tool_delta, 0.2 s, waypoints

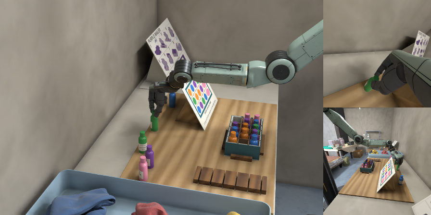R -26 805 1510, -16 99 -3, -44 -4 90, 4, tips 20 41 148, 21 74 149, 8 53 86, -13 48 76. Base. Camera 908, 0 46 89, 100 0 0

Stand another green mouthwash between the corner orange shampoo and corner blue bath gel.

R503500482500500500496t501512497i501489496m500500496r500500497 B500500500
